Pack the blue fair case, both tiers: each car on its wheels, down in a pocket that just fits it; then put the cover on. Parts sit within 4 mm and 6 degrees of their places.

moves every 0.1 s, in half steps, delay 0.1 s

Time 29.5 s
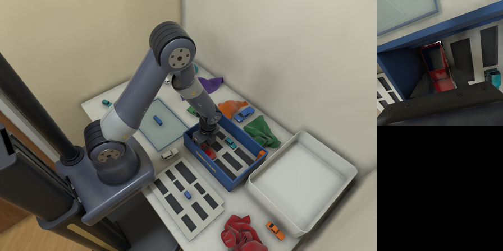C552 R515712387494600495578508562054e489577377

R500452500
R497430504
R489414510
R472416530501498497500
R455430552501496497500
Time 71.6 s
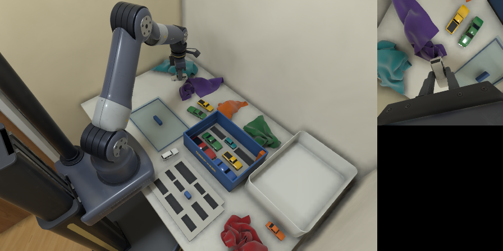C552 R492683471500600502530502405029e460577408

R557488417497426499500
R557490417499424498500
R558492415500422500500
R556494416500424500500
R557498417499426498500
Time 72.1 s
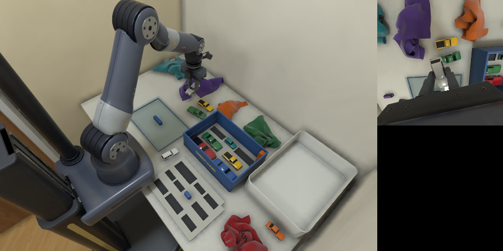C552 R506681451500600501582501442029e465572398

R557500417499424498500
R557502417497424499500
R558506416497424499500
R557512417500424500500
R555518418500424500500
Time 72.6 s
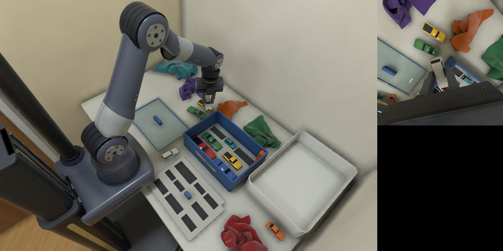C552 R524683426500600501598500518029e473570385

R554532421499426498500
R547548429499434498500
R529564456499460498500
R512574480500482500500
R502574495
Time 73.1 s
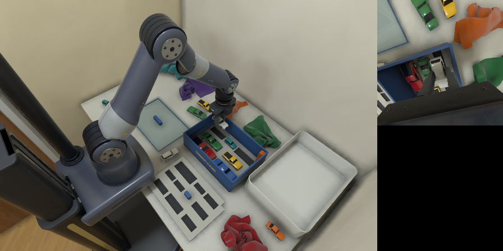C552 R535698411500600500579500561029e485576383

R499572498
R498556501
R500538500
R499516498
hold
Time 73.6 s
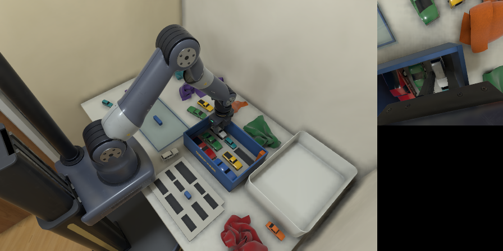C552 R535712411500600500579500562029e492584386

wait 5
R498500501
hold
hold
R497498499
hold
hold
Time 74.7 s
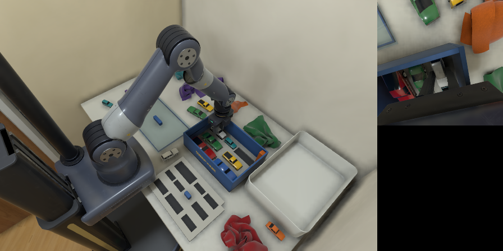C552 R534712411500600500579500561029e492584386

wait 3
R498500501500500500505
R496504502
R496508502
R497510499
R499510498
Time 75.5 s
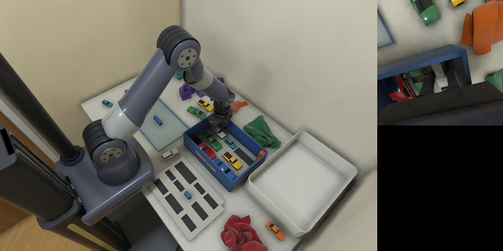C552 R534713412500600500579500561030e492585387

R499510498
R499508498
R499508498499498498510
R499508498500498500506
R499506498500500500500
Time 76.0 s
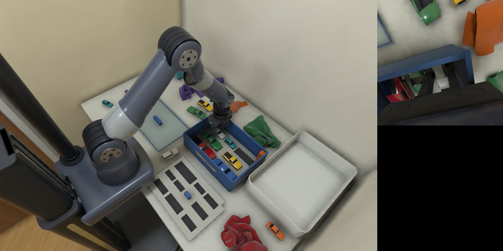C552 R534715411501600500578500562037e493586388

R499498498
hold
hold
R500484500
R500466500
R499438498
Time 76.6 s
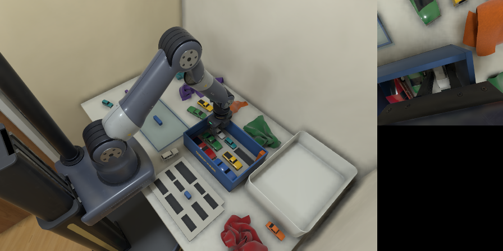C552 R534713412501600500579499562036e492584387

R498416501
R493408517
R488414538500498500500
R482446565500494500500
R476476591500492500509
